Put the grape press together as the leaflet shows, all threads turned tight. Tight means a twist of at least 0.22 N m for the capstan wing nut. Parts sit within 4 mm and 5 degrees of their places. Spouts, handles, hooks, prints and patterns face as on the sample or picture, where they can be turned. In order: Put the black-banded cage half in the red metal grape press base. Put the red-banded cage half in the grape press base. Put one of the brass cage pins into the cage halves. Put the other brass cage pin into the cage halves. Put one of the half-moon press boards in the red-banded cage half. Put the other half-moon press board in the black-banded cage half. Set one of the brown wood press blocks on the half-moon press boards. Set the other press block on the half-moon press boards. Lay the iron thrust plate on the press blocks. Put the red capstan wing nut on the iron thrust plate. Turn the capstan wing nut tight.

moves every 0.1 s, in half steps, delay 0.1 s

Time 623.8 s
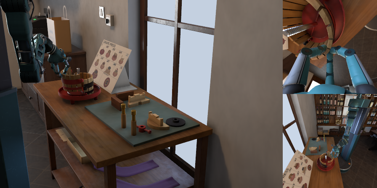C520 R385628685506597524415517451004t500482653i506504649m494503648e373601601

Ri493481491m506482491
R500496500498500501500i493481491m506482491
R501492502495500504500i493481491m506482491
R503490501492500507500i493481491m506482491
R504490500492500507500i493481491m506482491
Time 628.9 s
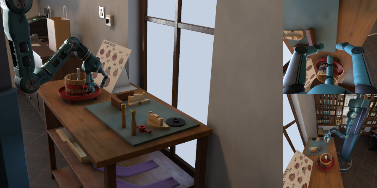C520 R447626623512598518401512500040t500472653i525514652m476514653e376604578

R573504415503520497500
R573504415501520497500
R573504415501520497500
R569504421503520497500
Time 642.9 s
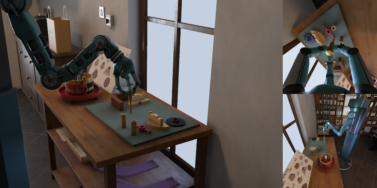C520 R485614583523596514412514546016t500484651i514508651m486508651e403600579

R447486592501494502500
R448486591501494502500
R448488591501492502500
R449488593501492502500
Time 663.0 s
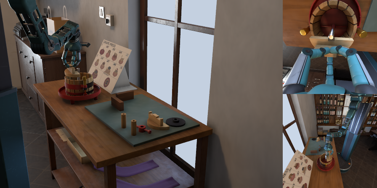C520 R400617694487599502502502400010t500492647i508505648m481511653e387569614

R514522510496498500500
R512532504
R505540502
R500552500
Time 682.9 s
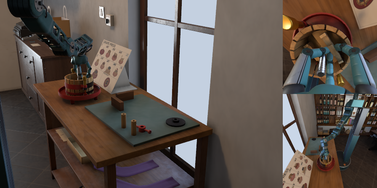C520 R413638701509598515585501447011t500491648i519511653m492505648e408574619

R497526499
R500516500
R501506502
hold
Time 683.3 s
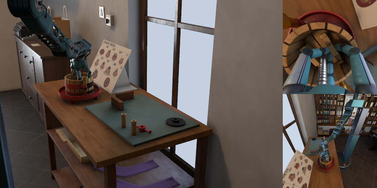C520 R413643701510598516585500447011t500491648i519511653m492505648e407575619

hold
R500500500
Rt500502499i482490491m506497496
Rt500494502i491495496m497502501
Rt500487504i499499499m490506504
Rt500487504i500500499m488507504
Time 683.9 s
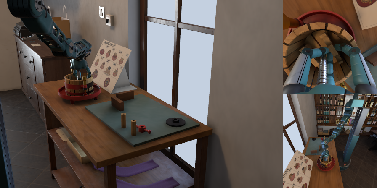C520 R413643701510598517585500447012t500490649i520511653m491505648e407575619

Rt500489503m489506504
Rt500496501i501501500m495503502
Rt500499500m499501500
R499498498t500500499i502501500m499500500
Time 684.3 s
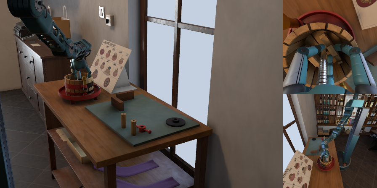C520 R413643701510598517585500447031t500476653i520511652m479512653e407575619

Ri502501500
R500498500m499500500
R500482500
R502458499
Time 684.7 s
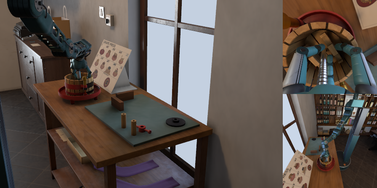C520 R413642701510598517585500447033t500476652i522513653m479512653e407575618

R502434499i500500499
R501418497i499500500
R512414487498508501500
R531418474496516501500t500497500i501501500m498501499
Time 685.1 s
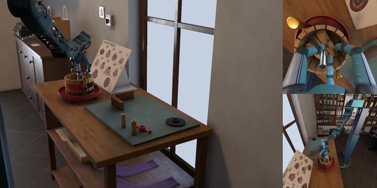C520 R413630701510598517585500447033t500476652i522513652m479512653e407576617

R548426461496524501500t500492501i506504500m493504500
R561434452494532500500t500487501i511507500m489507500
R567458445491538499500
R570486442493540498500t500494500
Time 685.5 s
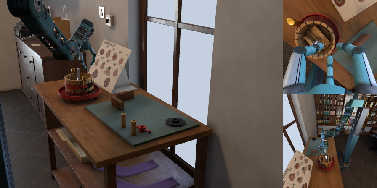C520 R422613693512598512575499433046t500468653i527516653m473516653e411578614

R568518443492540496500
R565544444491540493500
R562562447493538492500
R559570453495534491500
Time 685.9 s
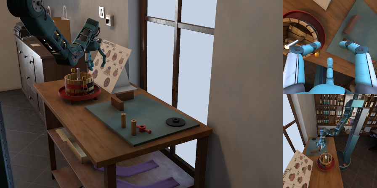C520 R437616680517599502551493414059t500462653i533519653m467519653e414584608

R557574453494532489500
R555574452494532489500
R558570449495532491500
R561564446495532491500
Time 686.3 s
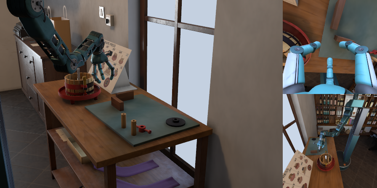C520 R452633668523597492524486404059t500462653i533519653m467519653e415591598

R561554446497532491500
R557540451497528491500
R542526463497520492500
R526514478499514496500
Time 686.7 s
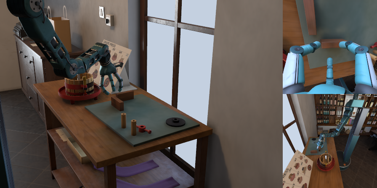C520 R465644657526595483501482402059t500462653i533519653m467519653e416593593

R511506490499508498500
R505502496
hold
hold
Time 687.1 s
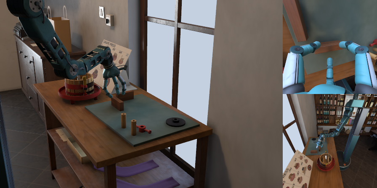C520 R467645654526595481496482402059t500462653i533519653m467519653e416593592

R505520496
R508540493t500502500i498499500m502499500
R509544490t500505499i494496499m506496499
R510538492t500502500i498499500m502499500
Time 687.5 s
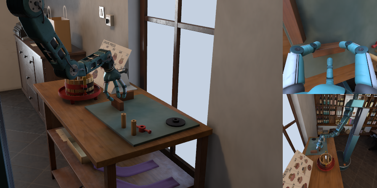C520 R469652653526595481496481402055t500464653i531518652m469518652e417593591

R507522495
hold
hold
R497500499t500503500i497499500m502499500
Rt500509500i493496500m507496500
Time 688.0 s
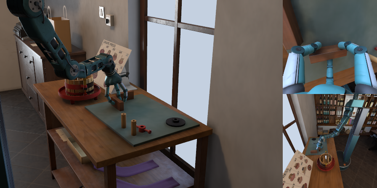C520 R470655653526595481496482402054t500465653i530518653m470517652e417593591

R500500500t500513500i490494500m510494500
Rt500502499i498499499m502499499
Rt500507497i491495496m509495496
Rt500511495i485491493m516491493
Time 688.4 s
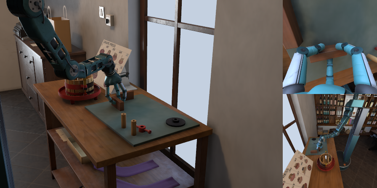C520 R469655653526595481496482402037t500474652i524514652m476514652e417593591

Rt500518493i478487489m522487489
Ri482490491m521488490
Ri486492493
Rt500508497
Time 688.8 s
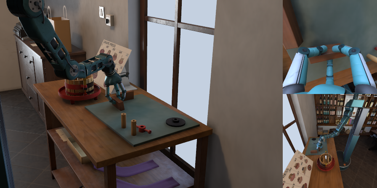C520 R469655653526595481496482402022t500484649i514508648m477514652e417593591

Rt500507497
hold
hold
R500486500
R496466501500496500500
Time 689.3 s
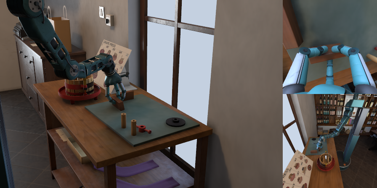C520 R469654653526595481496482402021t500485649i513507648m476514652e417593591

R485444512500484500500
R468432524498472501500
R454428538498460501500
R444430546498452501500
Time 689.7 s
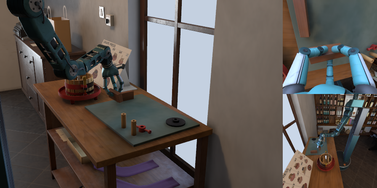C520 R463640658529595486516481403021t500485648i513507648m476514652e416593593

R441428547496448501500
R441426547496448501500
R440428550497448503500
R438428551497450503500
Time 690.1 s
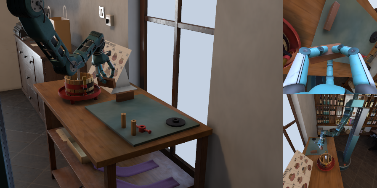C520 R452626667532594495548479415021t500485648i513507648m476514652e414591597

R435430549497450503500
R433434550497450503500
R431446549496450501500
R428458548496448501500
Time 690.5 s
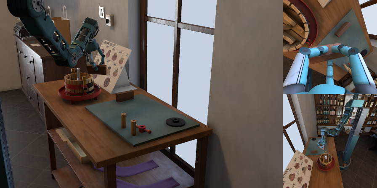C520 R435610680531595507579478443021t500485648i513507648m476514652e412582610

R427476544496448501500
R426492542496448501500
R426506538498448501500
R430518534500452500500
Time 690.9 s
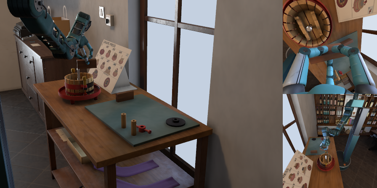C520 R421608688527595514594478475021t500485648i513507648m476514652e409577616

R447542524503464501500
R471556513505478502500
R489550504505490502500
R498534501505498502500
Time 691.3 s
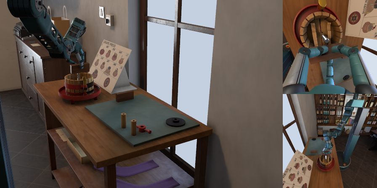C520 R411618693522595523598479497021t500485648i513507648m476514652e404578617

R500516500
hold
R500500500
hold
hold
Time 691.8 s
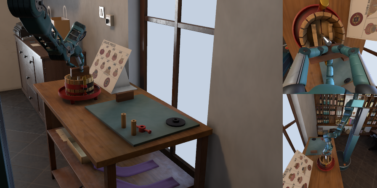C520 R411621693521595524598479497021t500485648i513507648m476514652e404579616

hold
R502514499
R502532499
R501542497501500502500
R500544500
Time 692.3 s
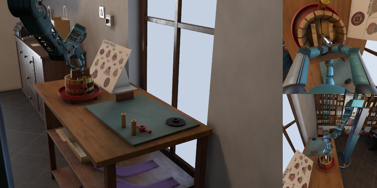C520 R411625693521595524598479497021t500485648i513507648m476514652e404580615

R501538497503500503500
R501528497505500502500
R501514497502500499500
R501504497497500497500
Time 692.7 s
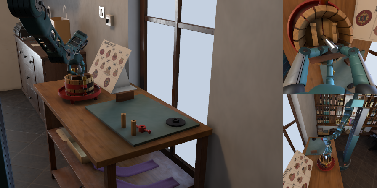C520 R411632693519595526598481496021t500485648i513507648m476514652e405582613

R501500497492500496500
R499500498490500495500
R497504503489500493500
R496506506486500492500
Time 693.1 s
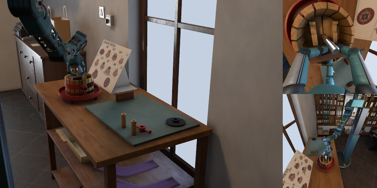C520 R412633692522595521598478497021t500485648i513507648m476514653e404580615

R496506506489502493500
R497504503492502495500
R499502503
hold
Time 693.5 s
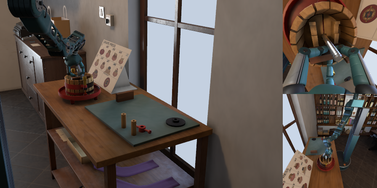C520 R411635693527595513596473498021t500485648i512507648m476514653e403574620

hold
hold
R499500498t500504498i491495495m522488490
Rt500497501i499500500m513492495
Rt500489503i509505503m503498499
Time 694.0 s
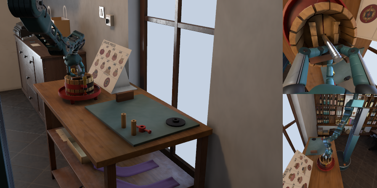C520 R411635693527595513596473498021t500485648i513507648m476514653e403574620

Rt500487504i512507504m499500500
Rt500488503i513507504
Ri509505503
Rt500498501i503502501
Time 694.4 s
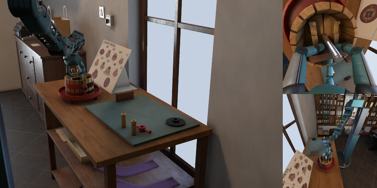C520 R411635693527595513596473498040t500471652i525514653m475514653e403574620

R502500499t500501500i499500500
Ri498499499
R501500497
R501500497t500499500i501500500m499501500
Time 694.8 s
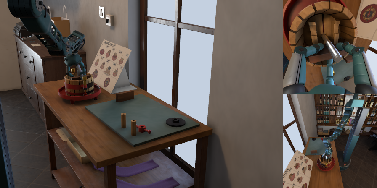C520 R411635693527595513596473498041t500471653i525515653m475514653e403574620

Ri501501500
R500488500
R500468500
R500444500
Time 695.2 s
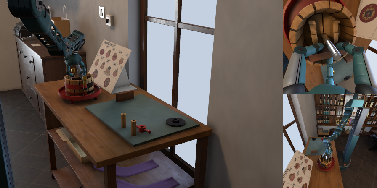C520 R411633693527595513596473498043t500470653i526515653m474515653e403574620

R500426500
R516422496501508504500
R541430489505520507500
R565442485508528510500t500495500i504502500m496502500
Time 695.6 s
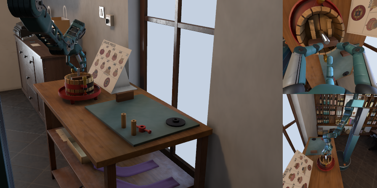C520 R415616692525596513597476491043t500470653i526515653m474515653e406573620

R580456481509534512500t500492500i507504500m493504500
R588468478509538514500
R592478477509538514500
R592490477509538514500
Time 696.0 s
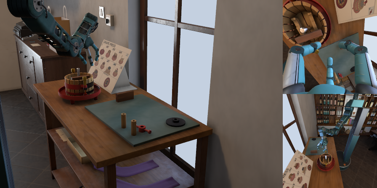C520 R433608688519597514592487464058t500462653i533519653m468519653e417574616

R594502476509538514500
R595510476509538512500
R595514476507536512500
R595514476507536512500
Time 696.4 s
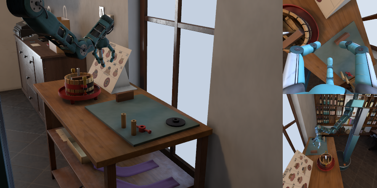C520 R451609683514598515581497442059t500462653i533519653m467519653e425575612

R594508476509538512500
R586504479509536512500
R572500482506532511500
R555498486505524509500
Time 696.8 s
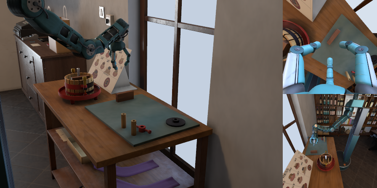C520 R471611679509598517562508422059t500462653i533519653m467519653e435574606

R535498491504514505500
R517500494501508502500
R506500498
R502500499
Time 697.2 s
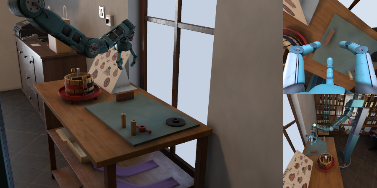C520 R477611677507598518553512416059t500462653i533519653m467519653e439572605

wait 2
R500502500
R500512500e500514500
R500526500e500530500
R500540500e500542500
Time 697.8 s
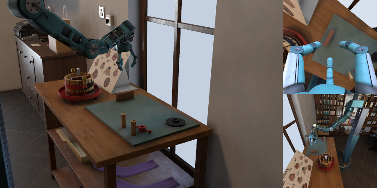C520 R477614677507598518553511416059t500462653i533519653m467519653e439575605

R500548500e499546498
R500556500e497548497
R500550500e499546498
R500546500e500544500
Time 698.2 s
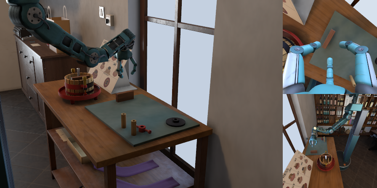C520 R477624677507598518553511416059t500462653i533519653m467519653e439582604

R500544500e499544498
R500542500e499542498
R500538500e500542500
R500542500e500544500
